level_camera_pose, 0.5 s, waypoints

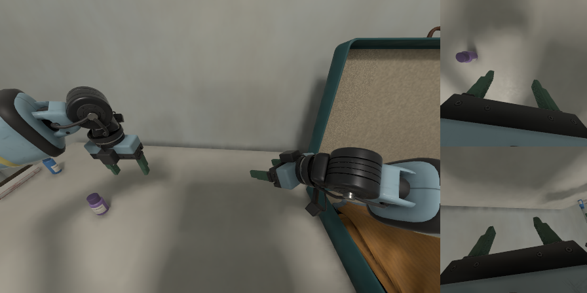R 136 302 326, -45 58 68, -84 0 -55, 81. L -271 311 327, 0 99 14, 100 0 0, 81. Base. Head 0 34. Camera 521, 0 57 82, 100 0 0
R534575332455558568416500445081 L432578332500599514600500500081 B500500500 E500500

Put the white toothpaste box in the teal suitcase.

B510591505
